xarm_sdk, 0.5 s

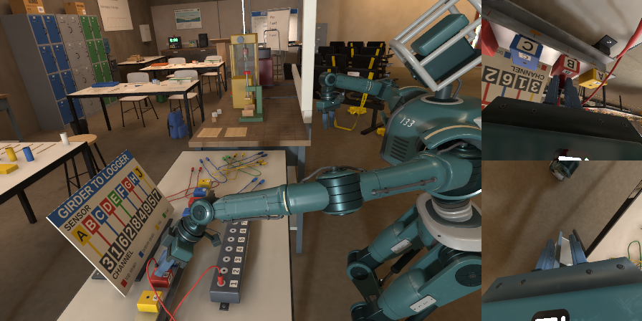R 319 -409 219, -9 6 -99, 65 76 -1, 29. L 732 457 120, 60 24 -76, -38 92 -1, 13. Base. Camera 359 938 672, 25 -87 -42, -97 -25 -6
right.set_servo_cartesian([318.8, -409.5, 218.9, -179.4, -5.9, 139.5])
right.set_gripper_position(221)
left.set_servo_cartesian([732.4, 457.1, 119.9, -179.5, 40.3, -157.3])
left.set_gripper_position(98)
base.move(0.0, 0.0, 0.0)

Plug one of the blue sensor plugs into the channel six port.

right.set_servo_cartesian([318.3, -409.7, 218.7, -179.4, -5.9, 139.5])
left.set_servo_cartesian([731.5, 456.5, 122.3, -179.5, 40.2, -157.2])
left.set_gripper_position(234)
base.move(-0.1, 0.0, 0.0)
